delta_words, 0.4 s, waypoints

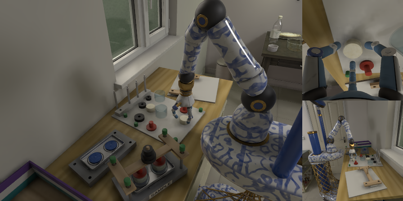R 146 693 818, 1 100 0, -33 1 95, 67, tips 0 -41 147, 36 21 147, -36 21 147. Base. Camera 744, -3 58 82, 100 5 0

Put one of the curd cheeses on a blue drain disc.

R down 16 tipaway 0 close 17t500510500i492496500m508495500 B501500500
